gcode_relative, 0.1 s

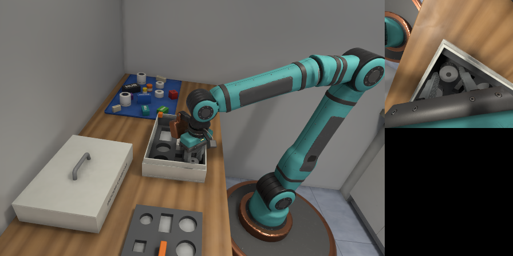R 426 204 870, 0 0 -100, 53 85 0, 49. Base. Camera 322 850 1442, 16 -82 -55, -96 -26 12

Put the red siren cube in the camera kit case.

G91 G1 X0.8 Y-1.1 Z15.0
